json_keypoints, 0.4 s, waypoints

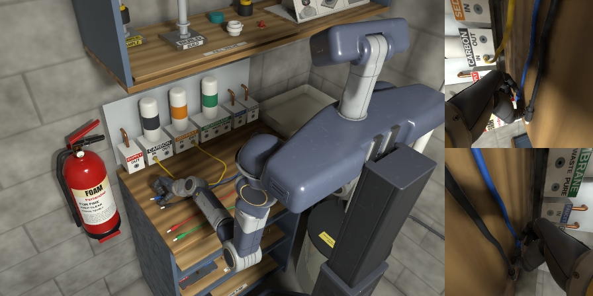R 567 -264 2, 19 -71 -68, 97 26 0, 8, tips 17 31 107, 17 64 108, 6 43 74, -10 40 66, -22 40 59. L 555 295 2, 26 68 -68, -93 36 0, 8, tips 17 -31 107, 18 -64 108, 6 -43 74, -10 -40 66, -22 -39 59. Base. Camera -330 622 1040, 62 -45 -65, -58 -82 1
{"right": {"points": [543.8, -178.5, 83.5, 553.2, -267.2, 1.9, 580.5, -259.9, 2.0], "thumb": [16.7, 30.5, 106.6], "index": [17.5, 64.3, 108.1], "middle": [6.0, 43.1, 74.2], "ring": [-10.1, 40.3, 66.4], "little": [-21.6, 39.5, 59.4]}, "left": {"points": [523.7, 212.8, 83.7, 542.5, 299.5, 1.8, 568.3, 289.7, 1.9], "thumb": [16.6, -30.9, 106.7], "index": [17.7, -63.9, 107.7], "middle": [6.3, -43.1, 74.2], "ring": [-10.1, -40.3, 66.1], "little": [-21.5, -39.0, 59.4]}, "base": [0.0, 0.0, 0.000]}

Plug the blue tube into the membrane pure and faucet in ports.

{"right": {"points": [543.7, -179.2, 80.6, 555.5, -267.1, -0.9, 576.5, -261.6, -0.9], "thumb": [18.0, 34.1, 106.5], "index": [18.7, 58.2, 107.9], "middle": [5.7, 43.3, 73.9], "ring": [-10.2, 40.5, 66.4], "little": [-21.1, 39.8, 58.8]}, "left": {"points": [523.5, 213.0, 82.1, 545.2, 298.6, 0.2, 564.4, 291.3, 0.2], "thumb": [17.7, -34.8, 106.7], "index": [19.0, -56.1, 107.8], "middle": [6.3, -43.2, 74.4], "ring": [-10.1, -40.3, 65.6], "little": [-20.9, -39.1, 59.2]}, "base": [0.0, 0.1, 0.000]}
